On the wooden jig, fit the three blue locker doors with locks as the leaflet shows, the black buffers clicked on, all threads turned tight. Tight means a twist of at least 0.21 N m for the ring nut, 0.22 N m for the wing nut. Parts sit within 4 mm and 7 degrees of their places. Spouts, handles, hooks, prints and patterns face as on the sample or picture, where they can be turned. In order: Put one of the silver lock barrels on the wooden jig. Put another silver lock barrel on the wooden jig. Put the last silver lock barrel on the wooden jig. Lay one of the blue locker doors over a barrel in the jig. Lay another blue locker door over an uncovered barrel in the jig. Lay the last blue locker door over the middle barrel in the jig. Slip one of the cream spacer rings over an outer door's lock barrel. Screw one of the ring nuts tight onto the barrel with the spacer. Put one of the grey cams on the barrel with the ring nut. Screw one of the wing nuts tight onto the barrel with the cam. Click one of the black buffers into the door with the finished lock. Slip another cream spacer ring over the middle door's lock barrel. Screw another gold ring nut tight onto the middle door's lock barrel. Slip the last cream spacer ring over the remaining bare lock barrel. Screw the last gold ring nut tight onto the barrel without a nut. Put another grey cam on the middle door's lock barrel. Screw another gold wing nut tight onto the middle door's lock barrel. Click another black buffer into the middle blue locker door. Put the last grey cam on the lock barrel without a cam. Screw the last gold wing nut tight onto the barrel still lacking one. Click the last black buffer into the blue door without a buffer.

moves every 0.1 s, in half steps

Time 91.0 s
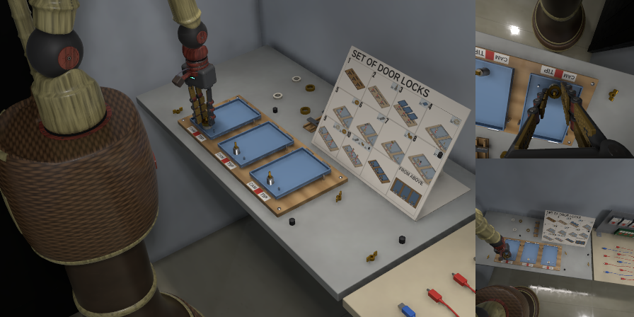C537 R450768660499600500431500572029e429598640

R500500498500618500500
R500500498500618500500
R500500498502618498500
R500498498502618498500
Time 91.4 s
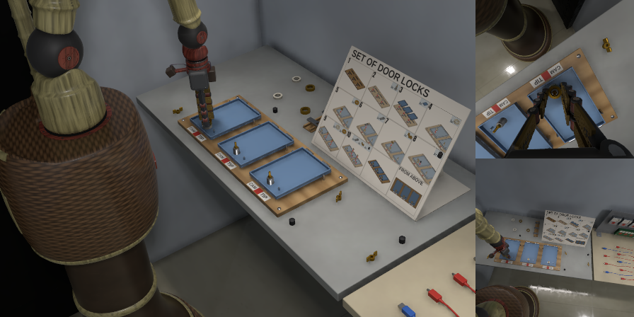C537 R450768660500600500508500600029e429598640

R500498498500618500500
R500498498500616500500
R500498498500616500500
R500498498502616498500
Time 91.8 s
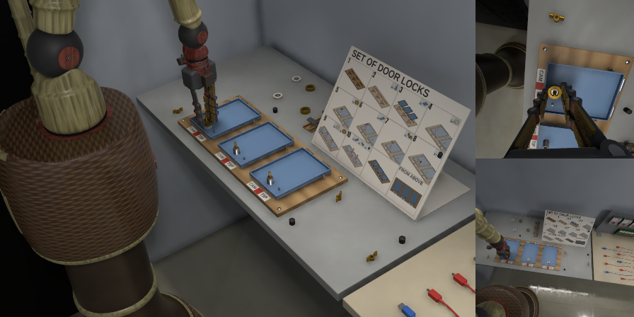C537 R450768660499600499580501560029e429598640

R500498498500616498500
R500498498500616500500
R500498498500616500500
R500498498502616498500
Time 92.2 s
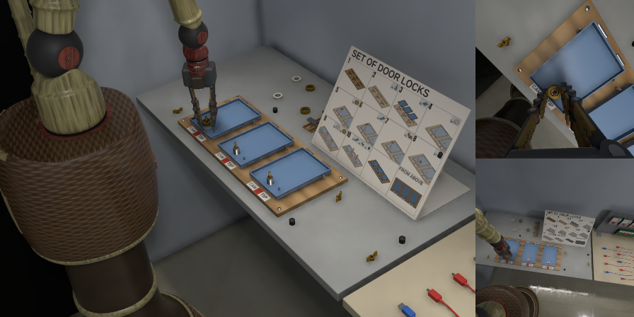C537 R450768660499600499598501481029e429598640

R500498498500608498512
R500498498500568500500
R500498498500526500500
hold
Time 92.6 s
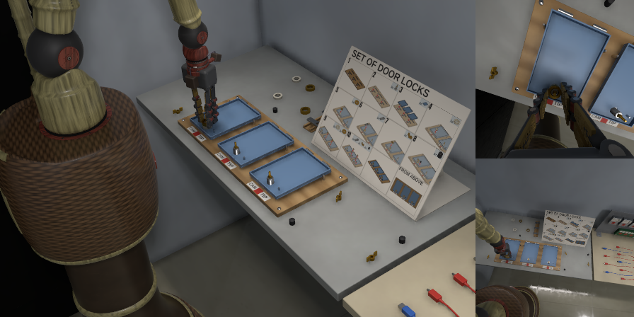C537 R450768660499600499582500443029e429598640

hold
hold
hold
hold
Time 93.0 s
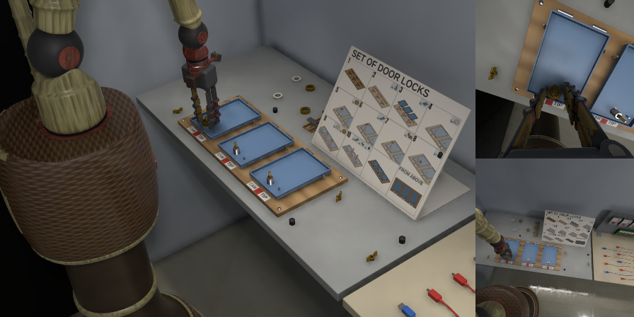C537 R450768660500600499582500443041e429598640

hold
hold
R498496498500454500500
R498496498500408500500
R498496496500386500500
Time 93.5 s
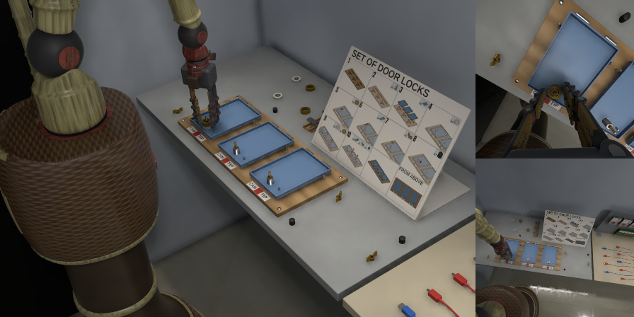C537 R450768660500600499596500472041e429598640

R498496496500386500500
R500496498500384500500
R500496498500384500500
R500498498500384500500
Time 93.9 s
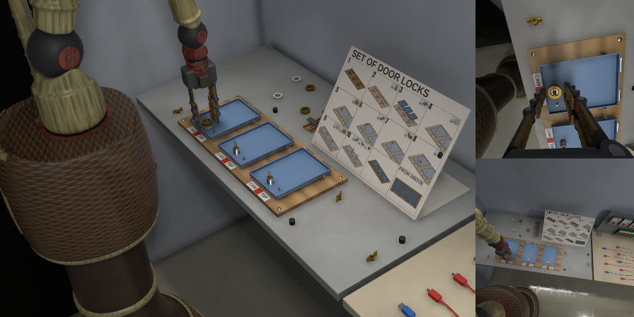C537 R450768660500600499590500543041e429598640

R498498498500384500500
R498496498500384500500
R500496496500384500500
R500496496500386500500
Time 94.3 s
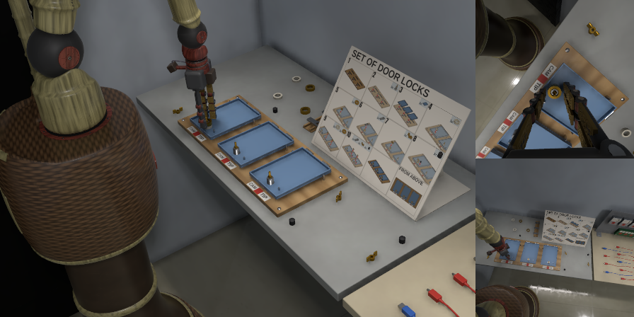C537 R450768660500600499518501598041e429598640

R500498498500386500500
R498498498500384500500
R498498498500384500500
R498496498500384500500
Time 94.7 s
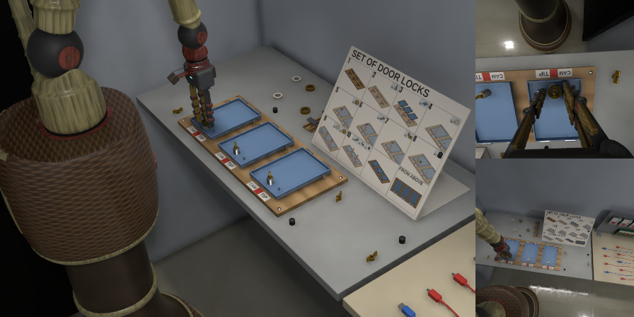C537 R450768660500600500439500579041e429598640

R500496498500384500500
R500496496500384500500
R500496496500384500500
R498496498500384500500
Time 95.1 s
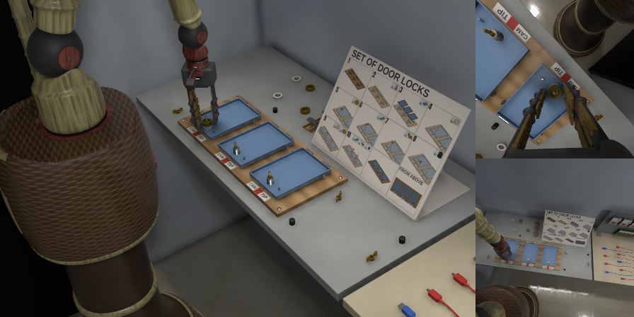C537 R450768660499600500400499507041e430598640

R498498498500384500500
R498498498500386500500
R498498498502386500500
R500496498502384500500
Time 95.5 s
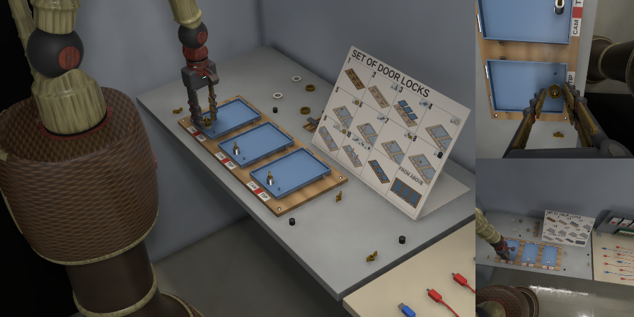C537 R450768660499600500427499431041e430598640

R500496496500384498500
R500496498500384498500
R498496498500384500466
R498498498500384500500
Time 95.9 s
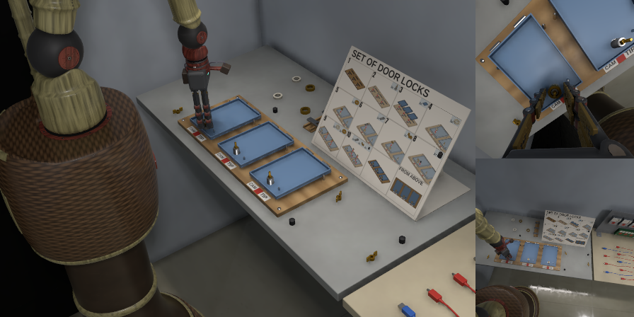C537 R450768660500600500503500400041e429598640

R500498498500392500460
R498496498500432500500
R500496498500474500500
hold
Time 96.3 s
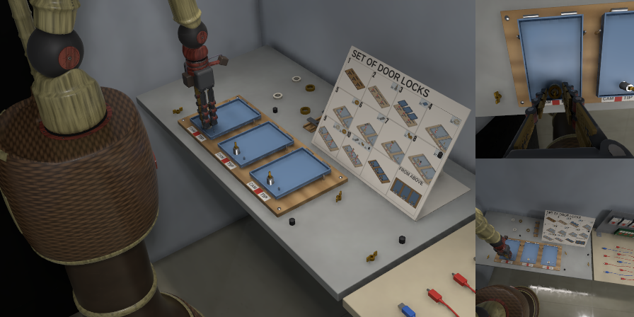C537 R450768660500600499552500415031e429598640

hold
hold
hold
hold
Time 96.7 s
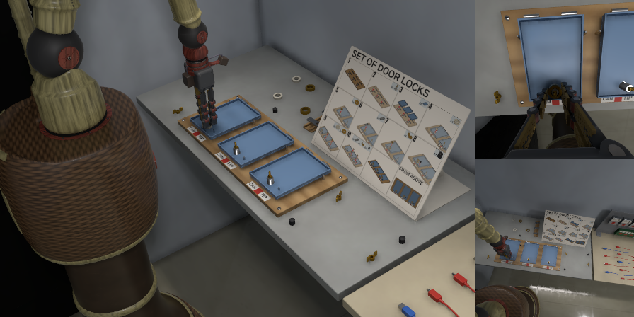C537 R450768660499600499552500415029e429598640

R498498498502508500500
R498498498502546500500
R498498496500588500500
R498498498500612500500
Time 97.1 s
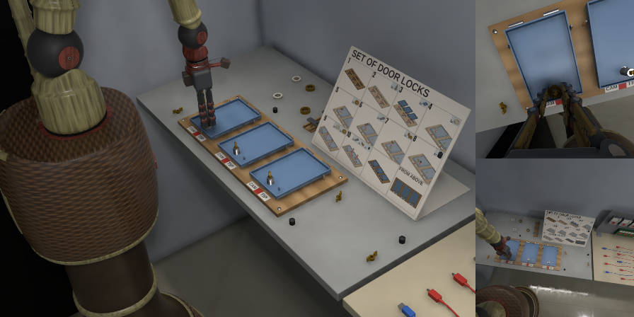C537 R450768660500600500522500403029e429598640

R498498498500616500500
R498498496500616500500
R498498496502616500500
R498498496502616500500
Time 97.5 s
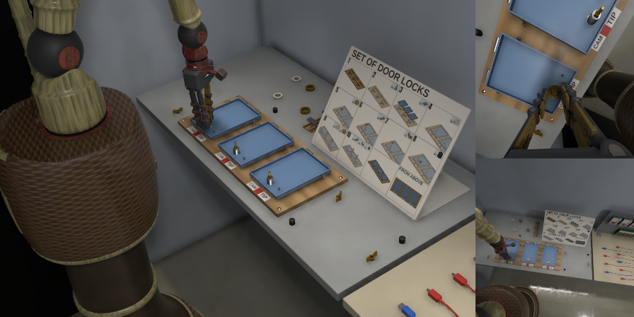C537 R450768660500600500443500418029e429598640

R498498498500616502500
R498498498500616502500
R498498498500616502500
R498498498500616500500
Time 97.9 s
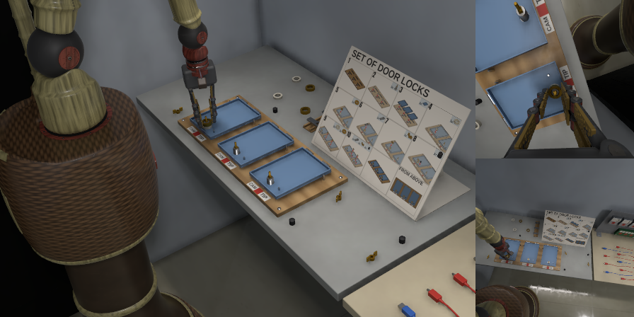C537 R450768660500600500401500488029e430598640

R498498498500616500500
R498498498502616500500
R498498498502616500500
R498498498500616500500
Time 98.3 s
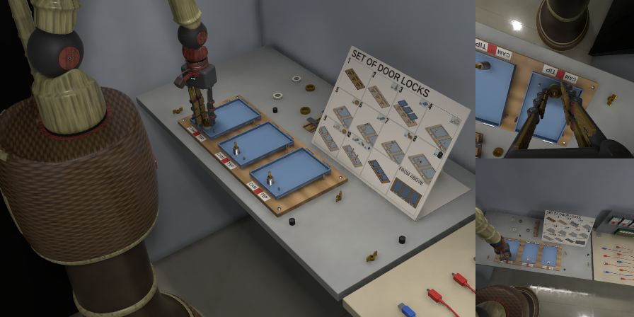C537 R450768660500600500425500566029e430598640

R498498500500614500500
R498498500502614500500
R500498500502616500500
R500498500502616502500
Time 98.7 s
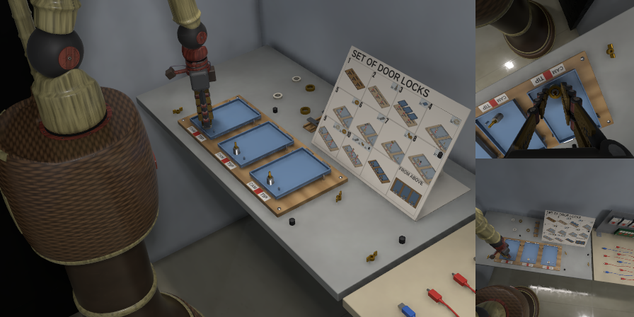C537 R450768660500600500498500600029e430598641

R500498500502616500500
R500498500500616500500
R500498500500616500500
R500498498500616500500
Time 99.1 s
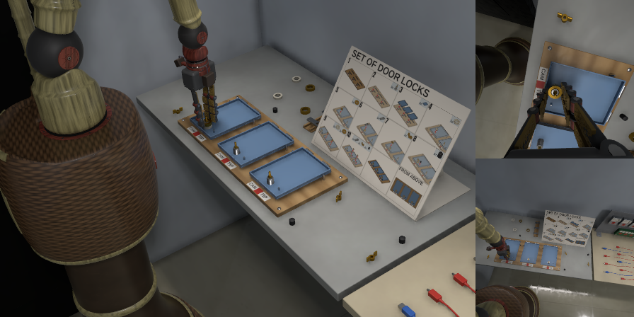C537 R450768660499600499573501568029e430598641

R500498498502616500500
R500498498502616500500
R500498498500616500500
R500498498500614500500
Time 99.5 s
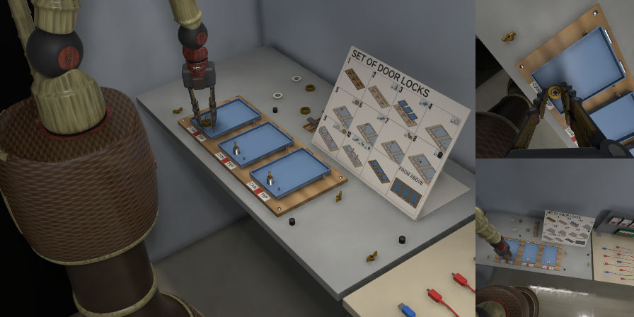C537 R450768660499600500600501491029e431598641

R500498498500606500512
R500498498500570500500
hold
hold
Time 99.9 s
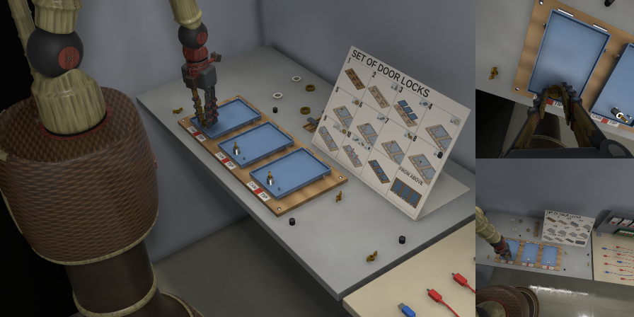C537 R450768660499600500582501443030e431597641

hold
hold
hold
hold
hold
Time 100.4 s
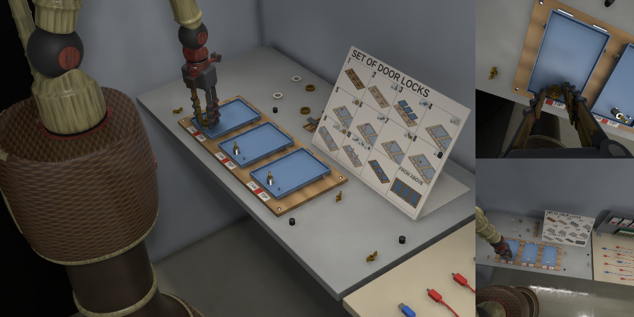C537 R450768660499600500582500443041e431598641

R498496498500454500500
R498496498500408498500
R500496498500386498500
R500496496500384500500
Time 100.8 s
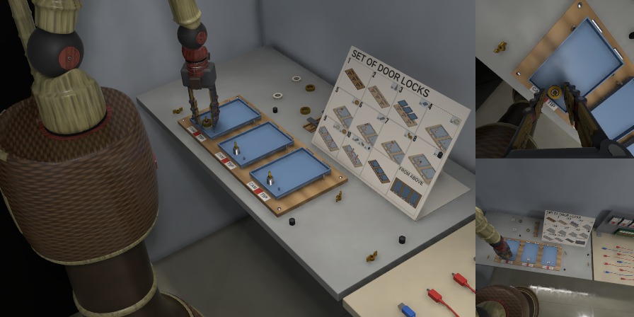C537 R450768660500600500600500492041e431597641

R500496496500384500500
R500498498500384500500
R498498498500384500500
R498496498500386500500
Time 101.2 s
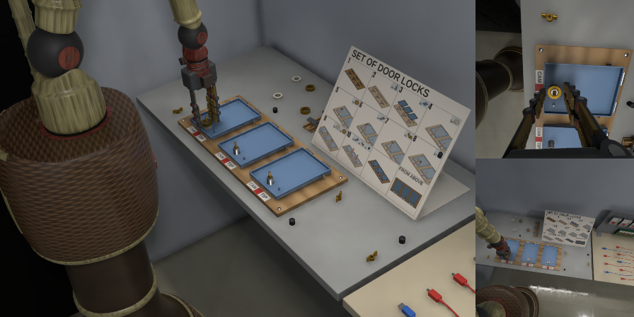C537 R450768660500600500572500569041e431598641

R498496498500386500500
R500496498500384500500
R500498496500384500500
R500498496500384500500
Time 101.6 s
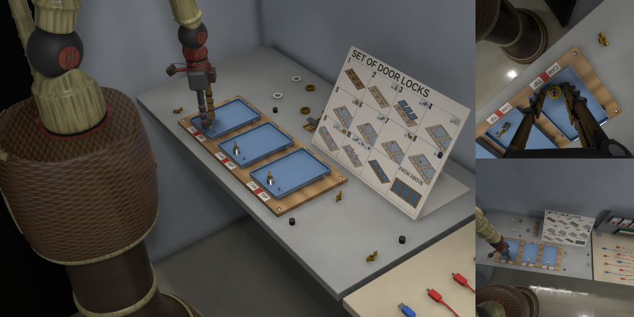C537 R450768660500600500497500600041e431598641

R498496498500384500500
R498496498500384500500
R498496498500384498500
R500498498500384498500
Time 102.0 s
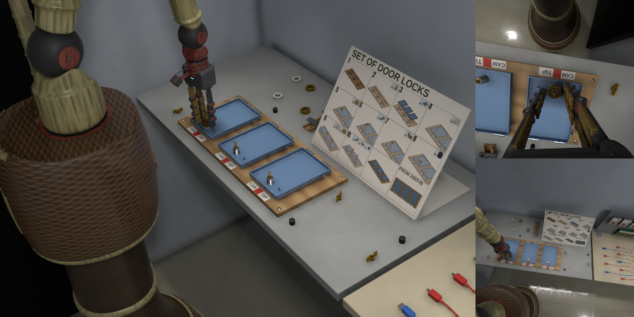C537 R450768660500600500424500565041e430598641

R500498498500384500500
R498498496500386500500
R500496496500386500500
R498496498500384500500
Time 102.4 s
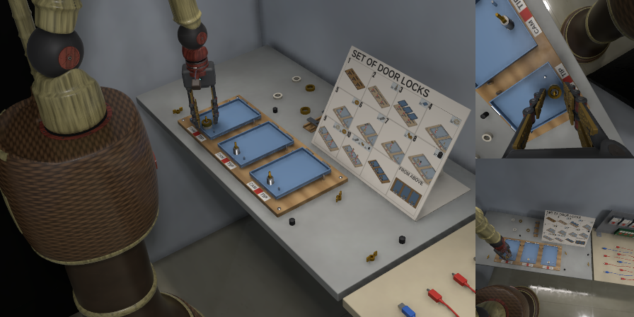C537 R450768660500600500401500487041e431598641

R500496498500384500500
R498496498500384500500
R500496498500384500500
R498498498500384500500
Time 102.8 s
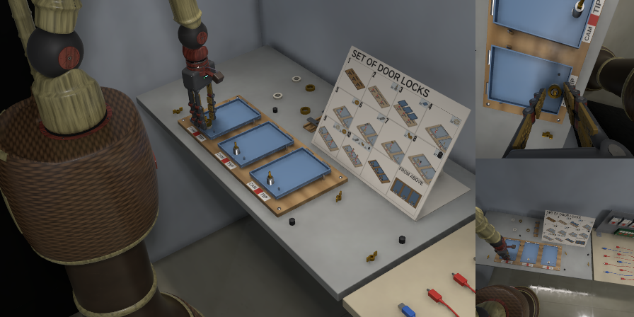C537 R450768660499600499444499417041e431597641

R498498498500384498500
R498496498502384498466
R500496498500384500500
R500496496500392500460
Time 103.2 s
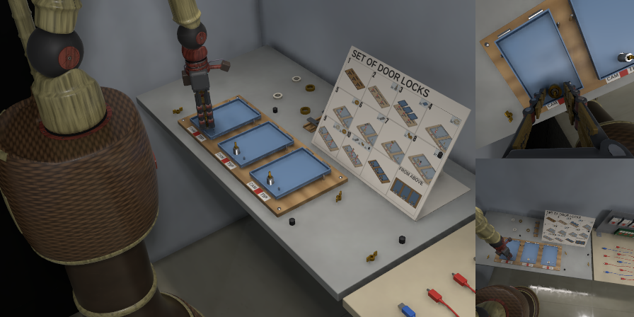C537 R450768660500600500524500403041e431597641

R500498498500432500500
R498498498500474500500
hold
hold
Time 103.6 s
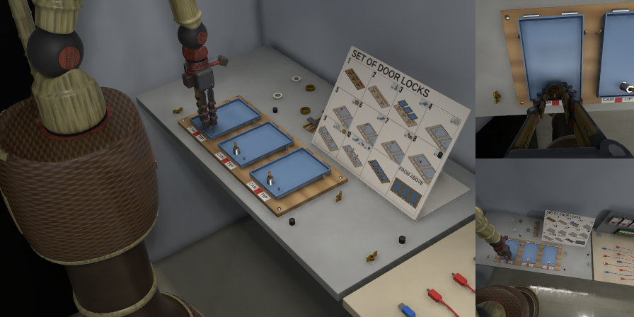C537 R450768660500600500552500415030e431598642

hold
hold
hold
R500496498500508500500
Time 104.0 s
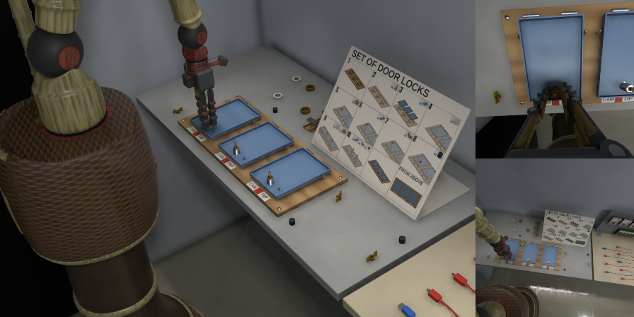C537 R450768660500600499552500415029e431598642

R500496498502546500500
R500496498502590500500
R498496498500612500500
R498496498500614500500
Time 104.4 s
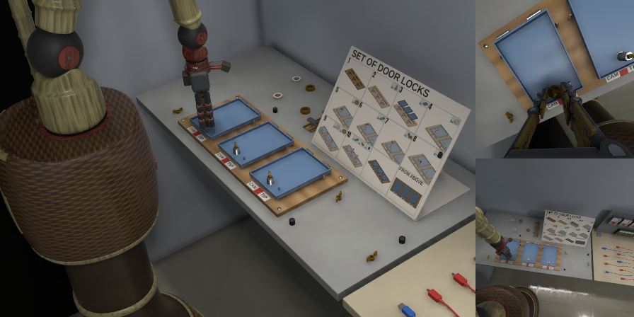C537 R450768660500600500502500400029e431598642

R498496498500616500500
R500496498502616500500
R500496498502616500500
R500496498500616500500
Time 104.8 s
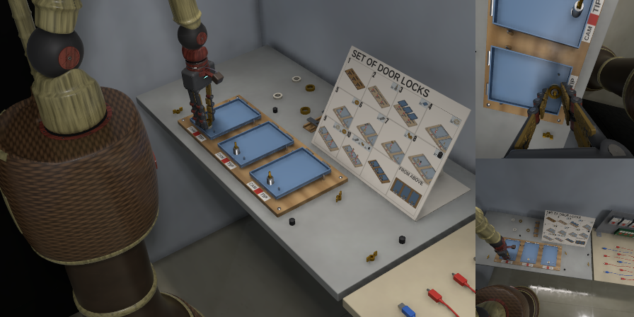C537 R450768660500600500427500432029e431598641

R500496498500616500500
R500496498502616500500
R500496498502616500500
R500496498500616500500
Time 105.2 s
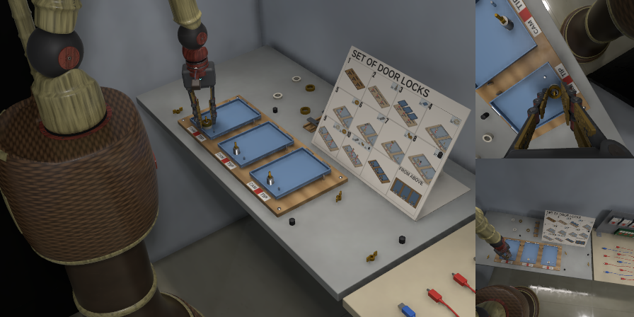C537 R450768660500600500400500509029e431598641

R498496498500616500500
R498498498502616500500
R498496498502616500500
R500496498500616500500
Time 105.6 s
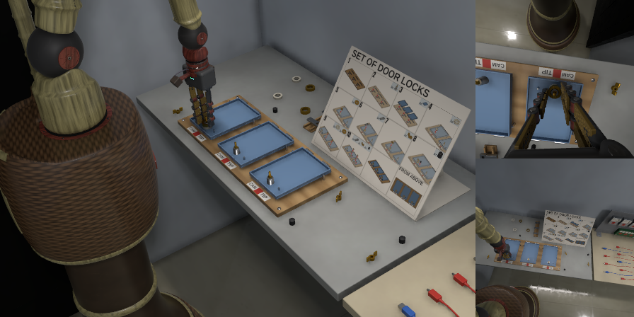C537 R450768660499600500440500580029e431598641

R500498498500614500500
R500498498502616500500
R500498498502616498500
R500498498500616500500
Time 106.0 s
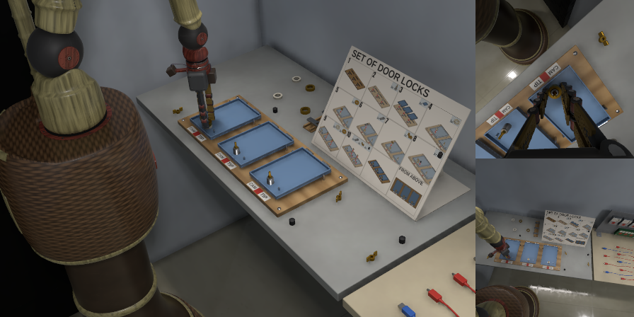C537 R450768660500600500519500598029e431598642

R500498498500616500500
R498498498502616500500
R498498498500616498500
R498498498500616500500
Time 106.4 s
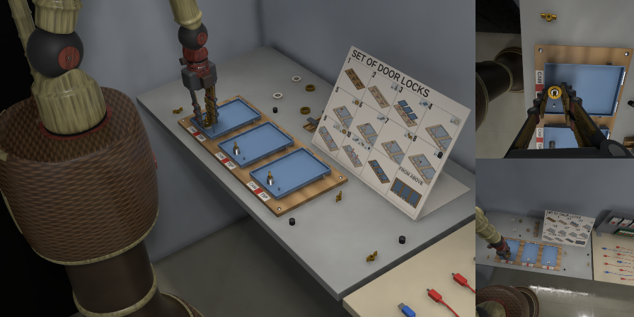C537 R450768660500600500586501552029e431598642

R500498498500616500500
R500498498502616500500
R498498498500616500500
R498498498500608500512
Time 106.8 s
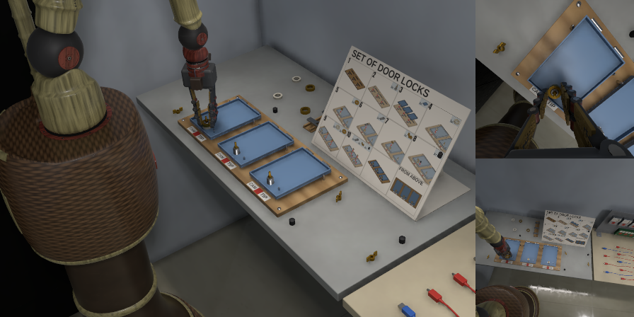C537 R450768660499600500596501471029e432598642

R498498498500568500500
R498498498500526500500
hold
R500496498
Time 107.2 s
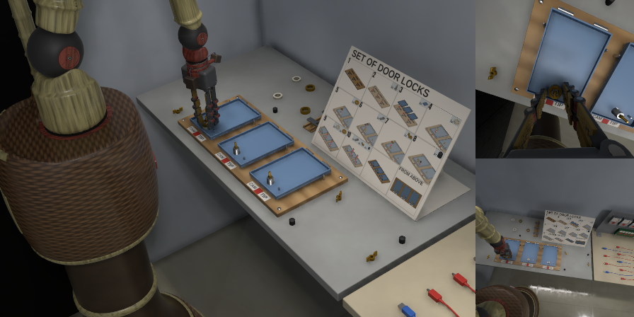C537 R450769660499600499582500443041e432598642

hold
hold
hold
R498496498500454498500
R498496498500410498500
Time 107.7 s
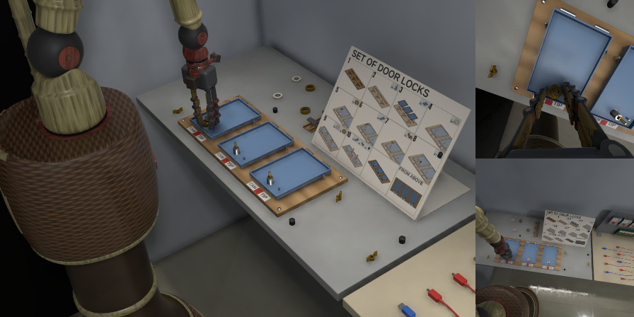C537 R450769660500600499588500453041e431598642

R498496496500390500500
R500496496500388500500
R500496496500386500500
R498496498500386500500
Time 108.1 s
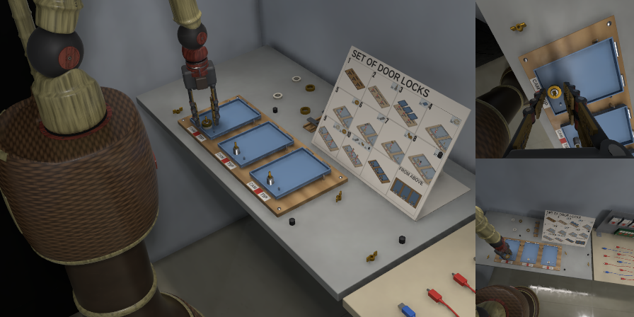C537 R450768660500600500595500532041e432597642

R498498498500388500500
R498498498500388500500
R500498496500388500500
R500496496500386500500
